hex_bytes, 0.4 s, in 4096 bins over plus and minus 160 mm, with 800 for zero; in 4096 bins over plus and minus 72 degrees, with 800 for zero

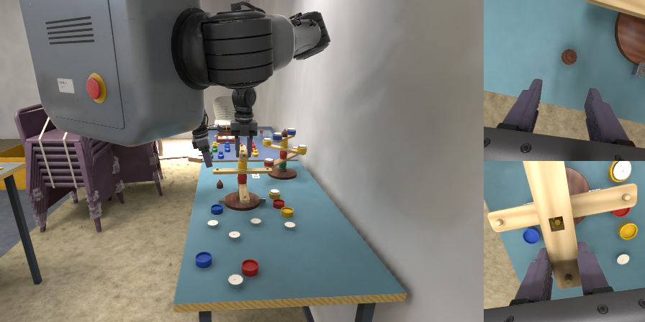R 9 311 992, 0 100 0, 100 0 7, 33. L -143 411 1175, 23 97 3, 12 0 -99, 54. Base. Camera 1336, 0 33 95, 100 -1 0

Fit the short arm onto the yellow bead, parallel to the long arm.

80280A8B6800800800D1A8008008008008008006C5800800800
